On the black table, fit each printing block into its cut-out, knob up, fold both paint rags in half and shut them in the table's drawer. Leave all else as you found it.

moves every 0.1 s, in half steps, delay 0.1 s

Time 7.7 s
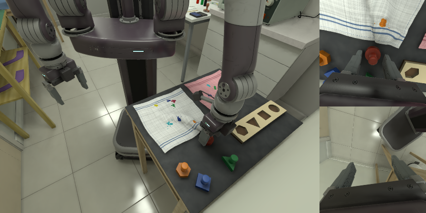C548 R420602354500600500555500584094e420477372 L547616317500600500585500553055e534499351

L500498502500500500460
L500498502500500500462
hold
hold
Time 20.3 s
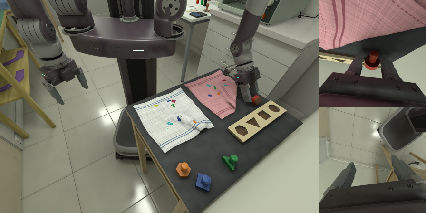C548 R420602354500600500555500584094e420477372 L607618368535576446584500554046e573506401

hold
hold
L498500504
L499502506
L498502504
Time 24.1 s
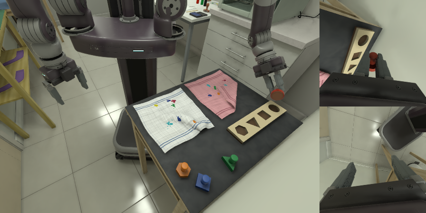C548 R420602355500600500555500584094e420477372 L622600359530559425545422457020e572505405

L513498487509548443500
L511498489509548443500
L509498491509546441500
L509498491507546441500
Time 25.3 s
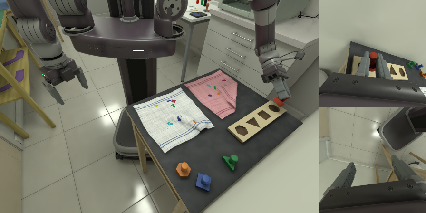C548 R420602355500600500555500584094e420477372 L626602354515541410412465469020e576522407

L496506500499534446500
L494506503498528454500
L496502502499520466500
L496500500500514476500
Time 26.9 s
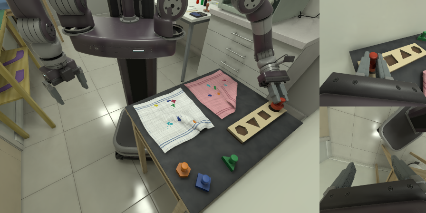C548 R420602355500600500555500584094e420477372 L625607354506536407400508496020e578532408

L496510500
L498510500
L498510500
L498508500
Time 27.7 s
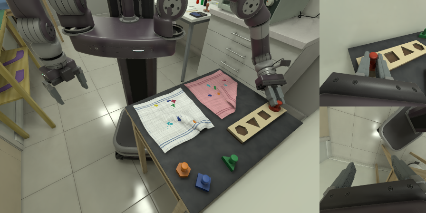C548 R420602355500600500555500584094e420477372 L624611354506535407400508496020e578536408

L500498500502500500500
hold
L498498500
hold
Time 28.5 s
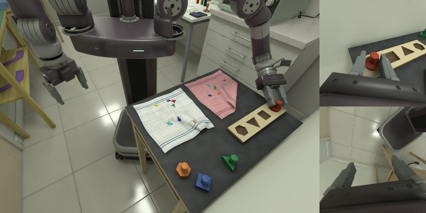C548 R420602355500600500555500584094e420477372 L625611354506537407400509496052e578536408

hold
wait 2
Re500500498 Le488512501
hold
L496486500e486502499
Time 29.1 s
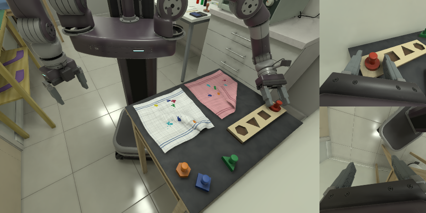C548 R420602355500600500555500584094e420477372 L624611354506537407400508497055e577537408

L498472500
L496458498
L496450498
L494448497501492506500
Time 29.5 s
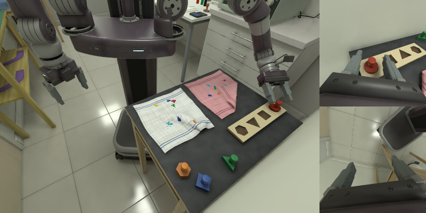C548 R420602355500600500555500584094e420477372 L624605353507537407400509496055e575534408

L492452497501482512500
L490456495501470516500
L485462493504458520500
L481468490504450522500
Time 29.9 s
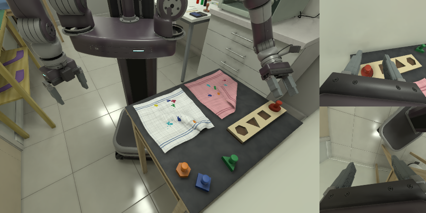C548 R420602355500600500555500584094e420477372 L623596352518539410402500480055e569522407

L479472488504448522500
L477480486502448524500
Re500500502 L475488486499448528500e449450468
Re500500504 L468494481497444530500e458450462
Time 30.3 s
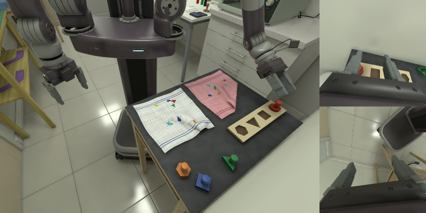C548 R420602354500600500555500584094e420476372 L618591349543546422418485445055e556509402

L462496477495440531500
L449500472491438535500
L443500467486438541500
L436498464476442550500
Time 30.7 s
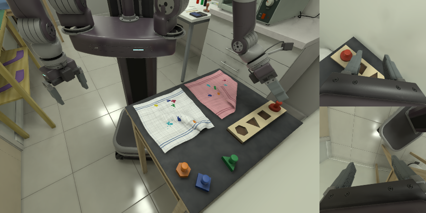C548 R420602354500600500555500584094e420477372 L610591344560555442455464418055e545500394

L434498462469444557500
L434500460464444564500
L436498456462444570500
L432500454469442575500
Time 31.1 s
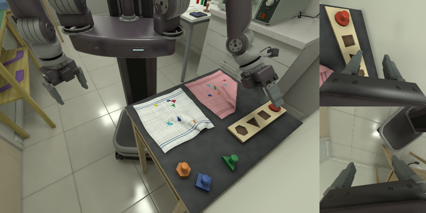C548 R420602354500600500555500584094e420477372 L596591335555568452510438422055e536495389

L427498452477440576500
L425498448485436574500
L423498443492434571500
L433500446499442556500
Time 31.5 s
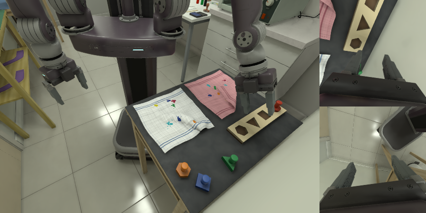C548 R420602355500600500555500584094e420477372 L581592325533585460571449451055e534489384

L452500456503454538500
L465500465503462528500
L465500469502466526500
L456502460506458528500
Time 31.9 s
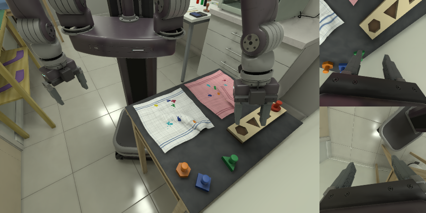C548 R420602354500600500555500584094e420477372 L571592316520593470594473479055e535486373

L444504441511444531500
L433508430515436531500
L429510426516436527500
L429512428516440523500
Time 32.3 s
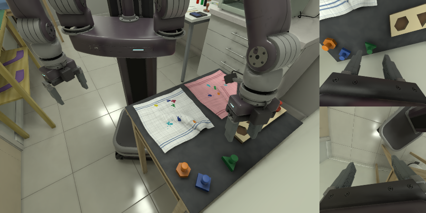C548 R420602354500600500555500584094e420477372 L558594303508598484598494517055e533490362

L430512432516444517500
L436512439515450511500
L445514449513454507500
L456518458506460503500
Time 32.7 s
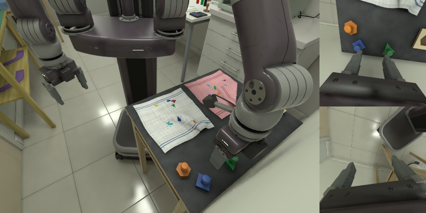C548 R420602354500600500555500584094e420477372 L545597289501600498585500553055e529500348

L465524467502466502500
L474528474500470500500
L482530480498472500500
L489524487498480500500
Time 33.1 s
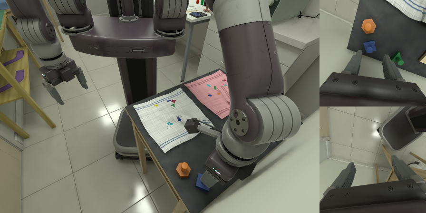C548 R420602354500600500555500584094e420476372 L538602282500600501569499573055e525509341

hold
hold
L500502502
L500522502
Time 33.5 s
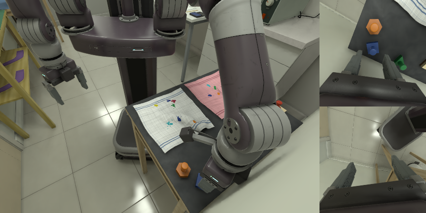C548 R420602354500600500555500584094e420477372 L537605281500600500564500577055e525512340

Re500500502 L498542502e503522486
L498552502
L498546502
L500528502
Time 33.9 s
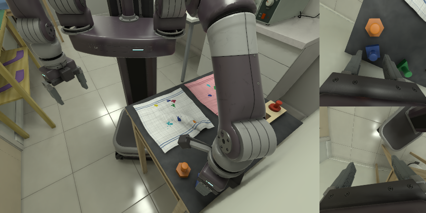C548 R420602354500600500555500584094e420477372 L536613281500600500564500577055e525516337

hold
hold
hold
L498498502500500500460
L498498502500500500460
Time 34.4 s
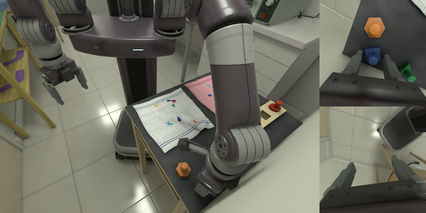C548 R420602354500600500555500584094e420477372 L537616281500600500564500577055e525518337

L500498504500500500460
L500498502500500500480
hold
hold
hold
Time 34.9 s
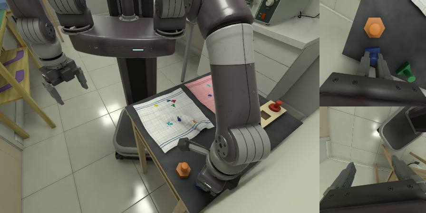C548 R420602354500600500555500584094e420477372 L537616281500600500564500577020e525518337

hold
L498494502
L498474502
L500450504
L511426511500502500500
L524416520500506500500
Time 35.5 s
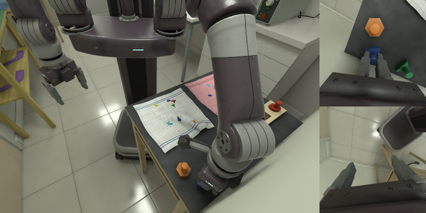C548 R420602354500600500555500584094e420477372 L537611281500600500564500577020e525514338

L548438542500514500500
L570472562500520500500
L583492573502524500500
L585498575502526500500
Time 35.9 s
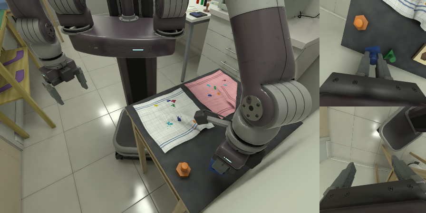C548 R420602354500600500555500584094e420477372 L546599289500600499571501571020e530502345

L585498575502524500500
L585498575500524500500
L585498575500524500500
L585498575500524498500
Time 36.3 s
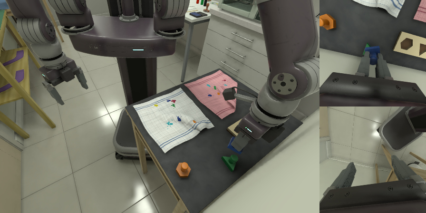C548 R420602354500600500555500584094e420477372 L566599306499600499583501555020e542497355

L585498575502526498500
L585498573502526498500
L585500575502524500500
L583500573500524500500
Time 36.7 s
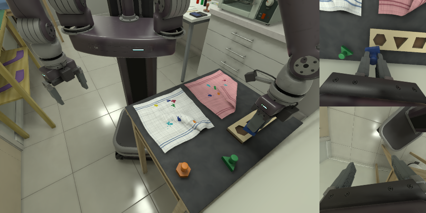C548 R420602354500600500555500584094e420477372 L581599319500600499591501541020e549496361

L579504569500522500500
L572510564500520498500
L561522553
L548530542502506498500
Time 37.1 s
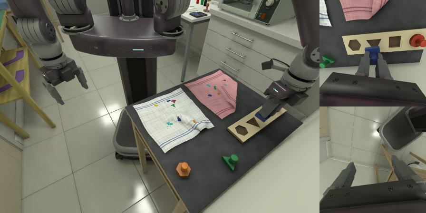C548 R420602354500600500555500584094e420477372 L597600334499600499596501527020e558497368

L537532533
L529528528500500498500
L516516517
hold
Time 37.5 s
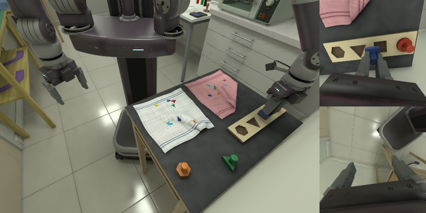C548 R420602354500600500555500584094e420477372 L606607341499600500597501524020e565502371

hold
hold
L500500504
L505502506
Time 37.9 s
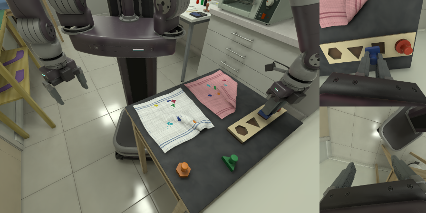C548 R420602354500600500555500584094e420477372 L607608342500600500597500525020e565503371

L505504508
L505504508
L505504508
L507504507500502500500
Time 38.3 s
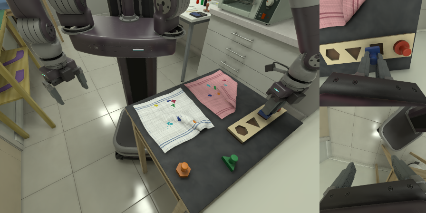C548 R420602354500600500555500584094e420477372 L608609343500600500597500525020e566504371

L507504507
L507504509
L505504510
L503506506
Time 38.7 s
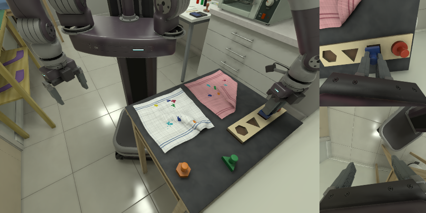C548 R420602354500600500555500584094e420477372 L609610344500600500597500524020e567505372

L498508502
L498510500
L498510502
L498508502
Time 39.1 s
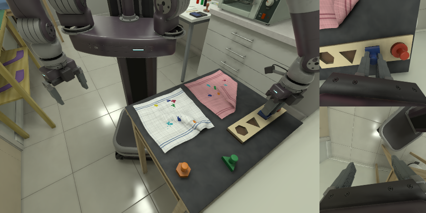C548 R420602354500600500555500584094e420477372 L610613345500600500597500524020e568507372

L498508502
L498508500
hold
L500498500
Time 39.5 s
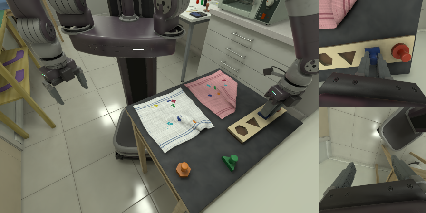C548 R420602355500600500555500584094e420477372 L610614345500600500597500524020e569508372

hold
hold
L498498502
hold
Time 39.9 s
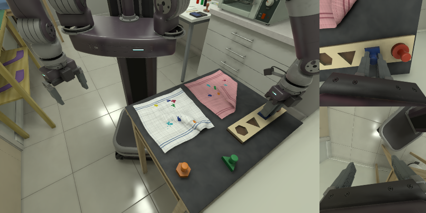C548 R420602354500600500555500584094e420477372 L610614345500600500597500524020e569508372

hold
L498498502500500500535
hold
hold
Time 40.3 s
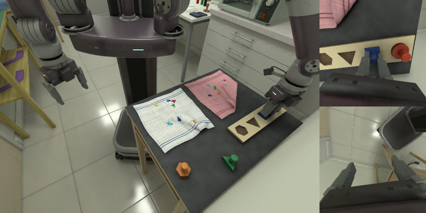C548 R420602354500600500555500584094e420477372 L610614345500600500597500524021e568508372

L498498500
L498496500
L498478502
L498456500
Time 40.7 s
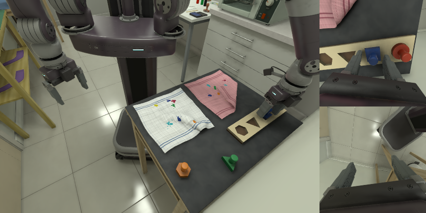C548 R420602354500600500555500584094e420477372 L610614344500600500597500524055e568507372

L485442489
L467440473
L448460452
L430484434
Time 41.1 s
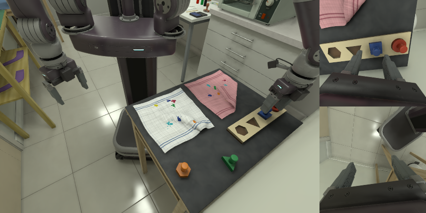C548 R420602354500600500555500584094e420477372 L607604342500600500597500524055e564500372

L421500425
L419504423
L419504425
L419502425
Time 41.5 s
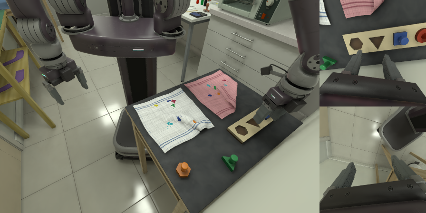C548 R420602354500600500555500584094e420477372 L592603327500600500597500524055e556499363

L419502425
L419504425
L421504427
L423502429498502500500
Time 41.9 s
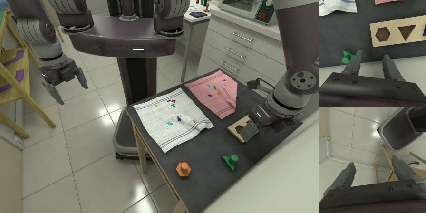C548 R420602354500600500555500584094e420477372 L576604310500600500597500524055e547501354

L437502441
L454502456
L474500476
hold
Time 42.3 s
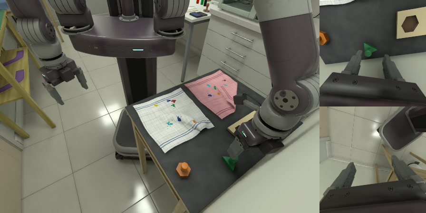C548 R420602354500600500555500584094e420477372 L563604298500600500597500523055e540504348

hold
hold
Re499504510 L498522500502500500500
L496546498
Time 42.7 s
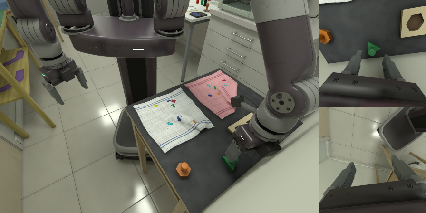C548 R420602354500600500555500584094e420477372 L561605297500600499597500523055e539504347

L496556498
L500546500
L500532502
hold
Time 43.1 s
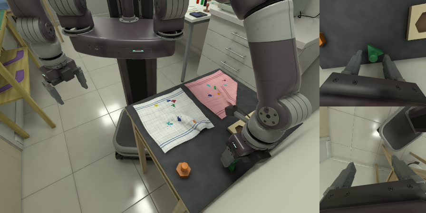C548 R420602355500600500555500584094e420477374 L561615296501600499597500523055e539513344

hold
L500498502
L500498502502500502460
L502498502502500502460
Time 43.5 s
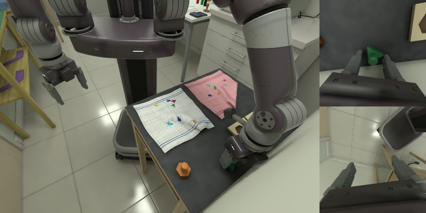C548 R420602354500600500555500584094e420477374 L561616296501600499597500523055e539513344

L502498500502500502460
L502498500502500502478
hold
hold
L502494500
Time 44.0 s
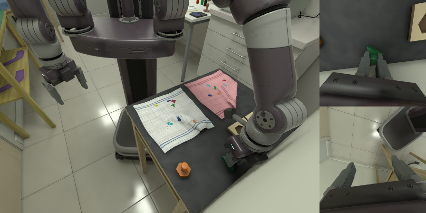C548 R420602354500600500555500584094e420477374 L561616296501600499597500523020e539513344

L502474500
L502452504500498502500
L511434513500490500500
L523438528500482500500
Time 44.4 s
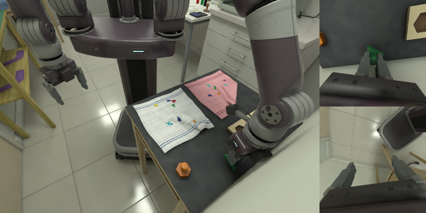C548 R420602354500600500555500584094e420477374 L562609297500600499597500525020e539507347

L536460543500472500500
L543482552502466502500
L547494558502462502500
L550498560502460500500
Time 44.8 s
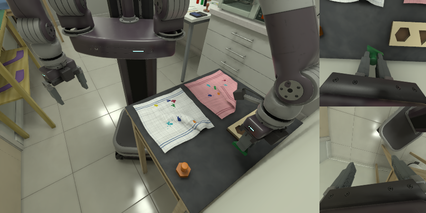C548 R420602354500600500555500584094e420477374 L569604305499600500590501544020e542502352

L550496560502460498500
L549496558502462500500
L547498556500462500500
L545504556500466500500
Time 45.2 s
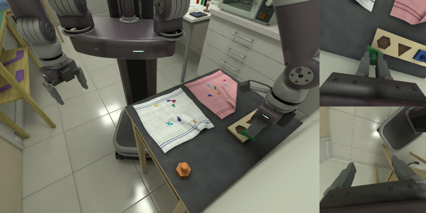C548 R420602354500600500555500584094e420477374 L580604317499600500574501567020e548499358

L543508552500476498500
L541512549502488500500
L536514543502496500500
L529516536
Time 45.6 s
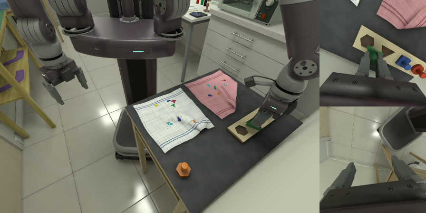C548 R420602354500600500555500584094e420477374 L589606328499600500563501578020e554499363

L516508521
hold
L498498502
L496498502
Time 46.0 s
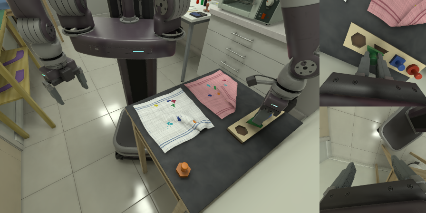C548 R420602354500600500555500584094e420477374 L592608332499600500563500578020e557501365

L498498502
L501500506
L505502508
L505502510
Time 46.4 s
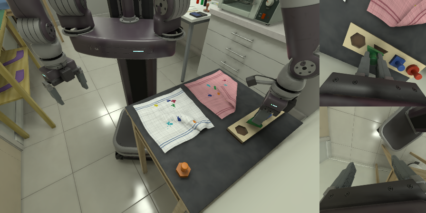C548 R420602354500600500555500584094e420477374 L592608332499600500563500578020e557501365

L505502510
L505504510
L505504510
L505504510
